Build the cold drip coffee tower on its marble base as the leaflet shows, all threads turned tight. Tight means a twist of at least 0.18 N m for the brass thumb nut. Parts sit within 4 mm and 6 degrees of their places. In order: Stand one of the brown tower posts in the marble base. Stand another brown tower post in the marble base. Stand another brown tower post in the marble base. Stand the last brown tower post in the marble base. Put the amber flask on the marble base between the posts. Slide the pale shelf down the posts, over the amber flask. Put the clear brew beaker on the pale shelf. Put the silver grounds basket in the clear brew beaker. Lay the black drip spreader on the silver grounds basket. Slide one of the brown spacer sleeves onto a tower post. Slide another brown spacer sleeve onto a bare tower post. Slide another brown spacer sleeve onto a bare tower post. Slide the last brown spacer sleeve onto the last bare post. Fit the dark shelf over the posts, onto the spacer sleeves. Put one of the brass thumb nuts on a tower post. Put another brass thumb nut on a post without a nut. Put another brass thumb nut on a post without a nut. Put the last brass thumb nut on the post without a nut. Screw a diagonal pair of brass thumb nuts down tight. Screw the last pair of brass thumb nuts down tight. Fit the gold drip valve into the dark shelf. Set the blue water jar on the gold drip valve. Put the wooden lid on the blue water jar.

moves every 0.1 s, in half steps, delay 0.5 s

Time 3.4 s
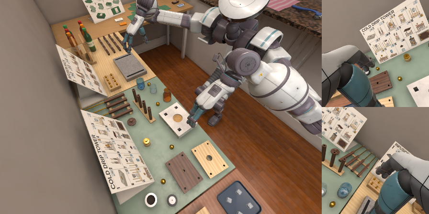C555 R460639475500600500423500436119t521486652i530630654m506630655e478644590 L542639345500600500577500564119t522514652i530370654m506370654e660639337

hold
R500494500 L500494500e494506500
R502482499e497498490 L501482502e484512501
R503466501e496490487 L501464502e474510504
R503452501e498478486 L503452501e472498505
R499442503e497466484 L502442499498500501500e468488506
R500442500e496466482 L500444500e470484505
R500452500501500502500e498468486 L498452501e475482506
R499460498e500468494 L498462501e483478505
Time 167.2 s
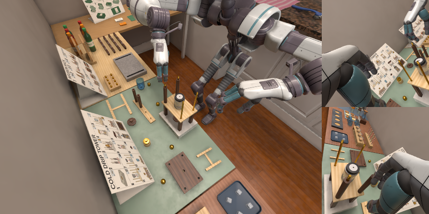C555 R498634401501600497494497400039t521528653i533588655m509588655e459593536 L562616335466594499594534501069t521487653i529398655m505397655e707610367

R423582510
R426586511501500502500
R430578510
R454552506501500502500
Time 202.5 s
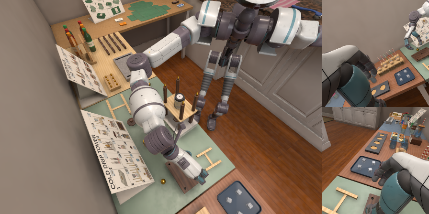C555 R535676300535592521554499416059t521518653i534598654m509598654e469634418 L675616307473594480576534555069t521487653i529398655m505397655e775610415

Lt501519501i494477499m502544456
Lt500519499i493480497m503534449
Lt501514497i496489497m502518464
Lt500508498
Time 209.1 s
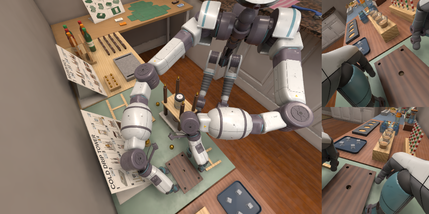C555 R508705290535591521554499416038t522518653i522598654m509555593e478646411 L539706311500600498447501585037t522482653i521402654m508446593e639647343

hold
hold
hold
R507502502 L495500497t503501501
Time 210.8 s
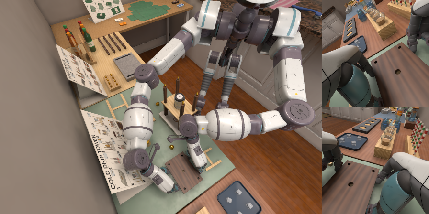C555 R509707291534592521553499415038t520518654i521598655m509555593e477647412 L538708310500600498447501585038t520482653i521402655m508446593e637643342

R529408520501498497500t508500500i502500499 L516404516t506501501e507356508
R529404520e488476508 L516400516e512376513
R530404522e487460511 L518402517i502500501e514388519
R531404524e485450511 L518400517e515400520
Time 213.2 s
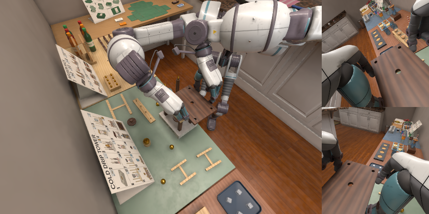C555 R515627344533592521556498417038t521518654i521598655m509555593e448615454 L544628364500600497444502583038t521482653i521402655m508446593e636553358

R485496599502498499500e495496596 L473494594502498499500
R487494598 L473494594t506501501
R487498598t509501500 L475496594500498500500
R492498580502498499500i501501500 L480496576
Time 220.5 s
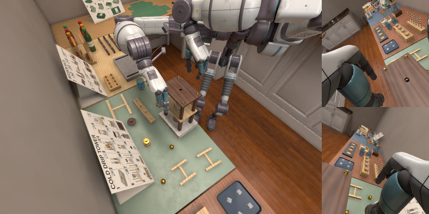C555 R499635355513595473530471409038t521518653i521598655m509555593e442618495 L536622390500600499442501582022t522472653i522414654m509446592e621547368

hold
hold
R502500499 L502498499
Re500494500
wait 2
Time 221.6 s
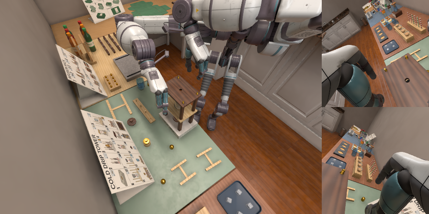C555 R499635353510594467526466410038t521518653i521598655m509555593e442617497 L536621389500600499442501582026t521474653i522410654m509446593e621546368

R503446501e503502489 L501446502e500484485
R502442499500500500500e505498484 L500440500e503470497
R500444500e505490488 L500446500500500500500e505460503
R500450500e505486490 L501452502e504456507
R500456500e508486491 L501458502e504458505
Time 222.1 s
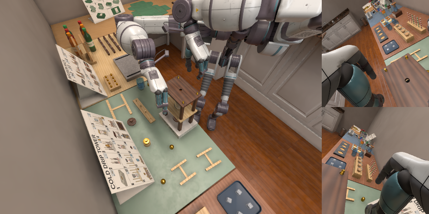C555 R499634353509594467526466410038t521518653i521598655m509555593e442618497 L536620390500600498442502582026t521474653i522410654m509446593e621547368

R500462500e507488489 L500460500e504458505
R501476497e510494493 L499472496e501464504
R499496498502500499500e510512491 L499492496502500499500
R499506498e506518492
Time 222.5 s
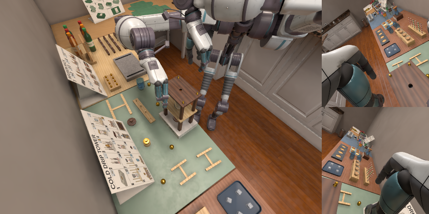C555 R499622353509594466526465410038t521518653i521598655m509555593e443617494 L536609390500600498442502582026t521474653i522410654m509446593e621541367

L499508498
R499496498
hold
hold
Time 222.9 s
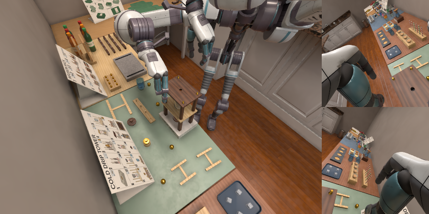C555 R499614354509594466526465410038t521518653i521598655m509555593e445614493 L536601390500600498442502582026t521474653i522410654m509446593e622533368

B500501498
B499504493
B497509485
B495516476
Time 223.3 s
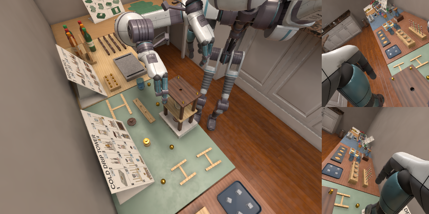C555 R498615353509594467526466410038t521518653i521598655m509555593e445617492 L536602389500600499442501582026t521474653i522410654m509446593e622533367

B494521467
B493526459
B492530452
B491534447
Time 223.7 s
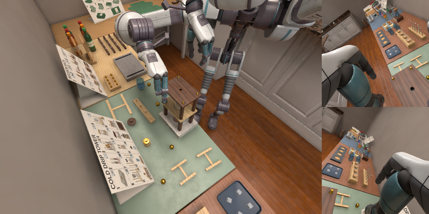C555 R498615354509594467526466410038t521518653i521598655m509555593e446617493 L536601390500600498443501582026t521474653i522410654m509446593e621533367

B490537442
B490539439
B490540437
B490540436
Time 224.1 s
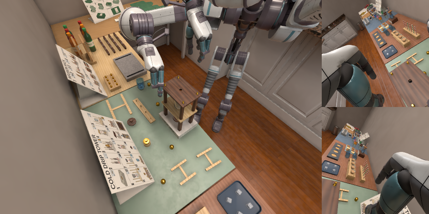C555 R495615364506594466518466408038t521518653i521598655m509555593e454617507 L535601397500600498450501586026t521474653i522410654m509446593e619533367

B489540436
B490539438
B490537442
B491533447
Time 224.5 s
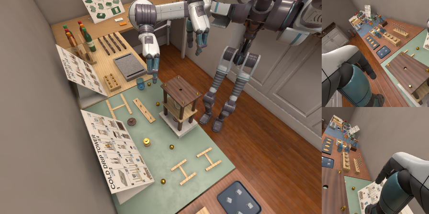C555 R491615384501594466503466406038t521518653i521598655m509555593e473617531 L536601409500600498464502593026t521474653i522410654m509446593e614533367

B492530452
B493526459
B494521466
B495516474
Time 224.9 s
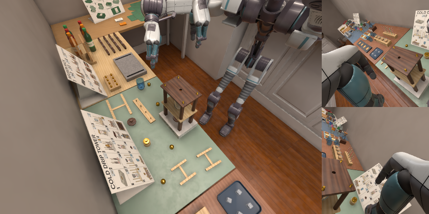C555 R490615406495594466487466407038t521518653i521598655m509555593e499617554 L539601424500600498481502598026t521474653i522410654m509446593e608533368

B497510483
hold
hold
hold
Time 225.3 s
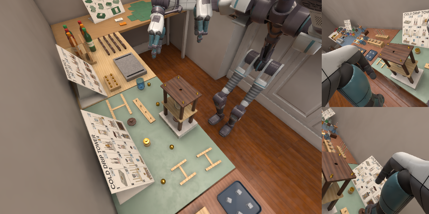C555 R493615423490594467474465410038t521518653i521598655m509555593e521617569 L544601434499600498495502600026t521474653i522410654m509446593e604533369

Lt500501501i500498501m500500501 B500500499
Lt500508502i501490502m499499512
Lt500520502i502478502m498489535
Lt500532500i506469500m498456556
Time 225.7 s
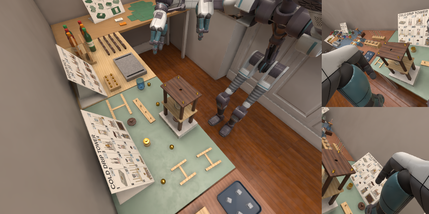C555 R494615430488594468469466411038t521518653i521598655m509555593e531617574 L546601438499600498500502600026t521474653i522410654m509446593e602533370

Lt501527498i507475498m499430547
Lt501519497i508483497m502438525
Lt500509497i506493498m503465504
Lm502487499
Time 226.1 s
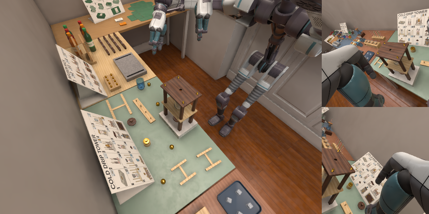C555 R493615430489594468469466411038t521518653i521598655m509555593e530617574 L545601438499600499500501600030t521476654i522407655m508446596e602533370

hold
Li501497499
Lt500501500
hold
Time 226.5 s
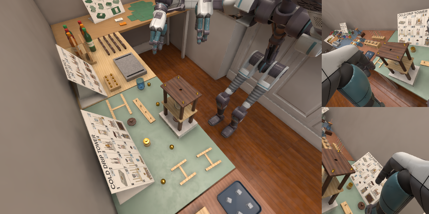C555 R494615430488594468469466411038t521518653i521598655m509555593e530617574 L545601438499600499500501600108t522509653i530377656m507383655e602533370

hold
hold
hold
hold
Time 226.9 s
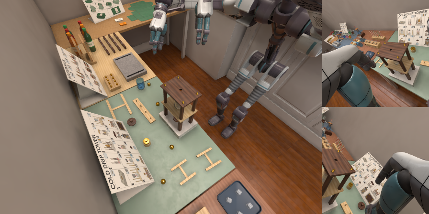C555 R494615430488594468469466411038t521518653i521598655m509555593e530617574 L545601438499600499500501600119t521514651i533372654m509370654e602533370

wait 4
R492502501500498500500 L510516459500516500500t500491501i500503500m500504500e542468472
R485504500 L518530419500532500500t500487501i500507500m500508500e581446443
R489502499500498500500 L526536389500540500500t500486501i500509500m500511500e594464412
L527536387500540500500t500488501i500507499m500511501e584502394
L526538389500540500500t500489500i500507499m500511500e581528384
L523538392500540500500t500489500i500508500m500511500e585540385
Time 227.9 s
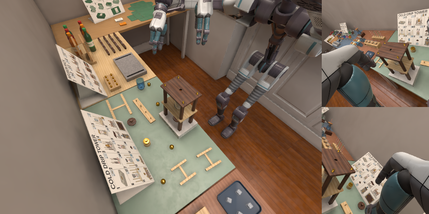C555 R494615430488594468469466411038t521518653i521598655m509555593e530617574 L545601438499600499501501600119t521514652i533372654m509370654e602533370

L523540394500540500500t500489500i500510500m500511500e593546389
L524538396500538500500t500489500i500511500m500511500e599556389
L526538395500538500500t500489500i500511500m500511500e604572390
L524538396500538500500t500491500i500511500m500511500e607576401
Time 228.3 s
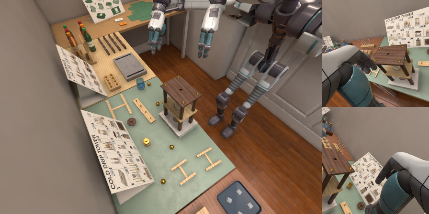C555 R492615430489594467470465411038t521518653i521598655m509555593e530617574 L550609417499600498528502596094t521497653i533383655m509383655e618527355

L520532410500532500500t500492500i500511500m500511500e601560422
L516526430501526502500t500499500i500505500m500505500e586546446
L512520444501522502500t500499500i500505500m500504500
L511520448500520500500t500502500i500501500m500501500
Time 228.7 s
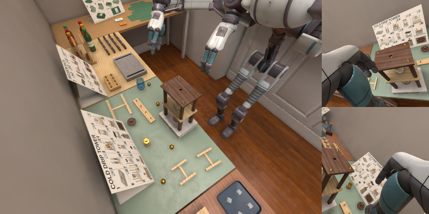C555 R492616430489594467470465411038t521518653i521598655m509555593e530617574 L555617396500600499553501585067t521484653i533396655m509397654e636536333

L510522444500520500500t500496499i500503499m500503499
L509526443500520500500t500499500i500502500m500501500
L510528440500520500500t500499500i500501500e567536475
L509528441500520500500t501493499i500504499m500504499e566536477
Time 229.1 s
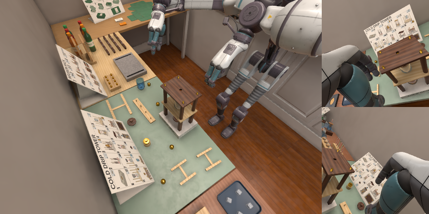C555 R492615430489594467470466411038t521518653i521598655m509555593e530617574 L559623379499600499570501571049t521476653i533407655m509408654e655549317

L505536436501522502500t500499500i501500500m501500500e567544479
L499548431503522501500m500499500e561550481
L488560435502522499500i500498501e543546484
L473568441500522500500e519544488
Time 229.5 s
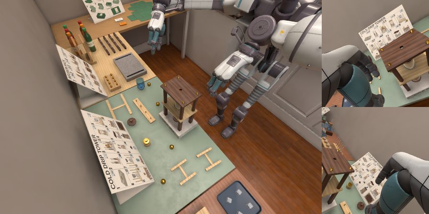C555 R492616430489594467470466411038t521518653i521598655m509555593e530617574 L561628368500600499580501560045t521475653i533410654m509410654e669557311

L451576452500526500500e493544490
L437580461501528502500e472538492
L439574473501526502500
L447558483501520502500
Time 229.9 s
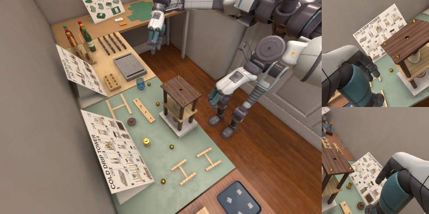C555 R492615430489594467470466411038t521518653i521598655m509555593e530617574 L562636355500600500588500548043t521473653i534410654m509410654e682565306

L452544488501516502500
L455546489501516502500
R500500500 L441558485501522502500e449520506
L427574481500528500500
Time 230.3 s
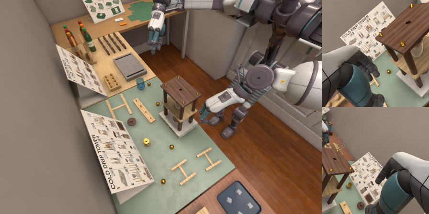C555 R492616430489594468470466411038t521518653i521598655m509555593e530617574 L552651346500600500595500531044t521474653i533410655m509410654e681573305

L416582480500530500500
L414586481501530502500
L414584481501530502500
L418582480499530503500e417552524
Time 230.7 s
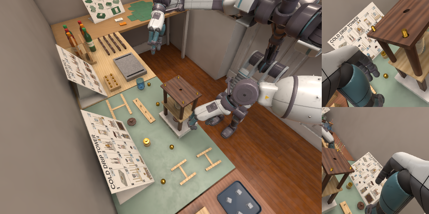C555 R492615430489594468470466411038t521518653i521598655m509555593e530617573 L543661343500600500598500518044t521474653i533410655m509410654e673578304

L418582480499530503500
L421576481501528502500
L448554489501518502500
L478522496501508502500
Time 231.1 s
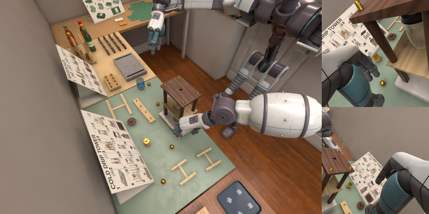C555 R491616430489594468470466411038t521518653i521598655m509555593e530617573 L526677339501600500600499497044t521474653i533410655m509410654e659585307

hold
hold
hold
hold
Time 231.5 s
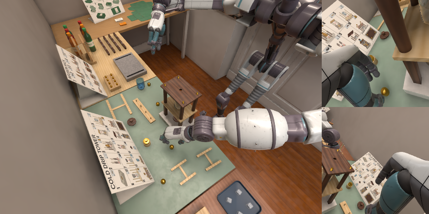C555 R492616430489594468470466411038t521518653i521598655m509555593e530617573 L511693335501600500597499477044t521474653i533410655m509410654e643598312

L497502499
R497502497 L497502497
hold
hold
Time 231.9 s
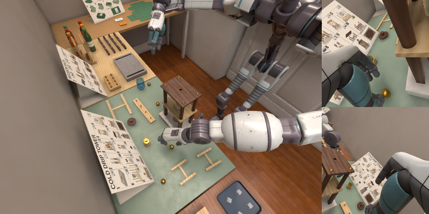C555 R492615430489594467470466411038t521518653i521598655m509555593e530617573 L510694335500600500597500476044t521474653i533410655m509410654e640601313

hold
L502532499
L504564499e491528505
L506584498
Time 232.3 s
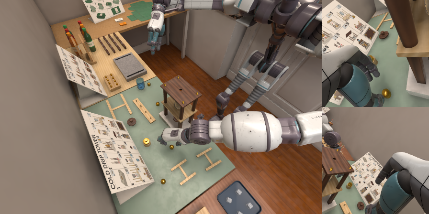C555 R491616430489594467470466411038t521518653i521598655m509555593e530617573 L509694334500600500597500476044t521474653i533410655m509410654e640602313

L501566497498500501500
L500540500
hold
hold
Lt500498500i500502500m500501500
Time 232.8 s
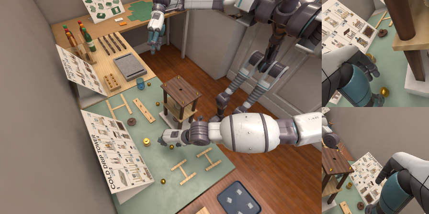C555 R491616430489594468470466411038t521518653i521598655m509555593e530617573 L510700335500600500597500476044t521474653i533410655m509410654e639605314

Lt500495500i500506499m500504500
Li500506499
Lt500496500i500505500m500504500
Lt500497500i500503500m500504500
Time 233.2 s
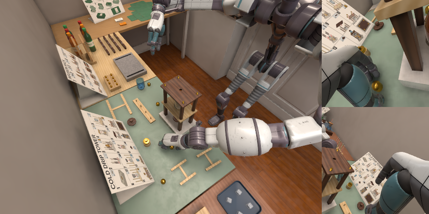C555 R491616430489594468470466411038t521518653i521598655m509555593e530618573 L510709334500600500597500476044t521474653i533410655m509410654e638610315

Lt500497500i500503500m500504500
Lt500497500i500504500m500504500
Lt500497500m500504500
Lt500496500i500504500m500504500
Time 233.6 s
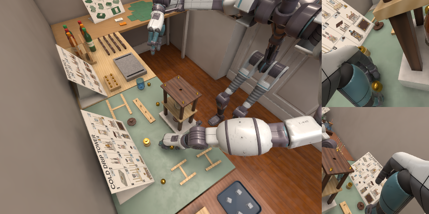C555 R491616430489594468470466411038t521518653i521598655m509555593e530618573 L510710334500600500597500476036t521470653i533415654m509413654e638610315

Li500504500m500504500
Lt500496500i500504500m500504500
Lt500496500i500499500m500504500
Lt500501500m500504500
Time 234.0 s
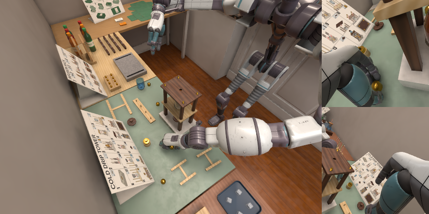C555 R491616430489594467470466411038t521518653i521598655m509555593e530618573 L510709334500600500597500476028t522467653i533419654m509417654e638610315

Li500499500m500504500
Lt500495498i500504499m500501499
Lt500489498i500506499m500502499
Lt500490498i500504499m500501499
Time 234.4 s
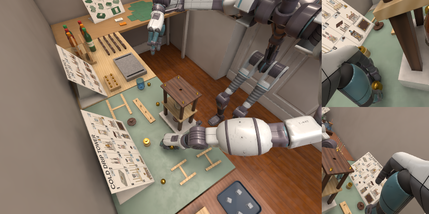C555 R491616430489594468470466411038t521518653i521598655m509555593e530618573 L510709334500600500597500476021t522464653i534423655m509422654e638610315

Lm500502499
Lt501491498i499505499m500503498
Lt502490498i499506499m500504498
hold
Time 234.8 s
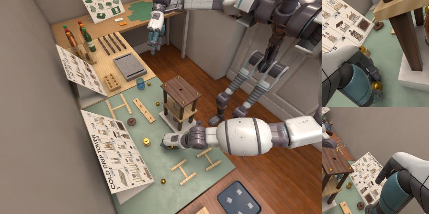C555 R491616430489594468470466411038t521518653i521598655m509555593e530618573 L510709334500600500597500476020t522464653i534422654m509425654e638609315

Lt502489497i499507498m500505498
hold
hold
L502500499
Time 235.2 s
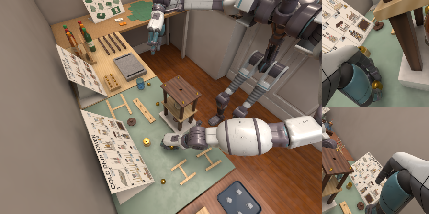C555 R491616430489594467470466411038t521518653i521598655m509555593e530618573 L510709334500600500597500476017t521461653i534423654m509424654e638610315

Lt502488497
Li498507498
hold
hold
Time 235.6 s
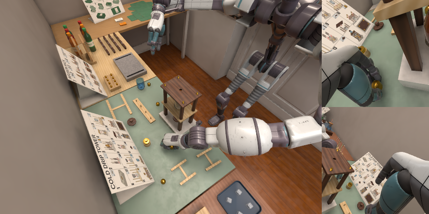C555 R491616430489594467470466411038t521518653i521598655m509555593e530618573 L510709334500600500597500476016t521461653i534423655m509425654e638610315

L503460501t502487496i499508497m499506498
L506420505e515450489
L509386508t502486496i499509497e522428485
L517386514t502485496e527430485
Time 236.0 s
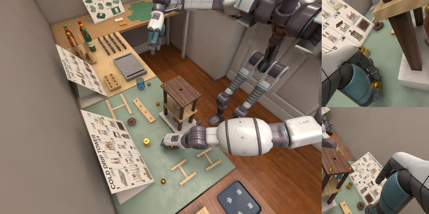C555 R491616430489594467470466411038t521518653i521598655m509555593e530618573 L510709334500600500597500476016t522461653i534423655m509425654e638609314

L520388517e531436486
L517382515e532436488
L518382517e531438490
L520384517502500499500e533440492
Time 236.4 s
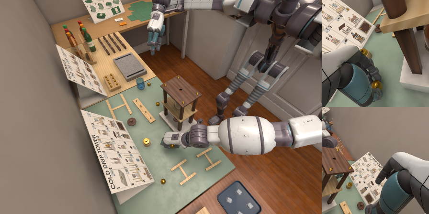C555 R491616430489594468470466411038t521518653i521598655m509555593e530617573 L511702335500600500597500476016t522461653i534423654m508425654e640605313

L520382517e530440495
L520382517e530442497
L520384517e525450498
L518386517e525450500
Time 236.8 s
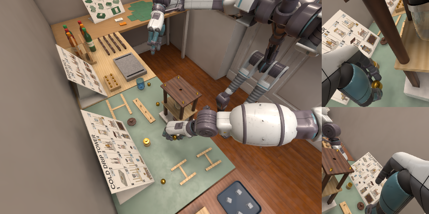C555 R491616430489594467470466411038t521518653i521598655m509555593e530617573 L514679337499600499597500476015t522460653i534423654m508425654e646591311

L516406516e520456502
L511420515e514460504
L511436515
L508436518500500500500
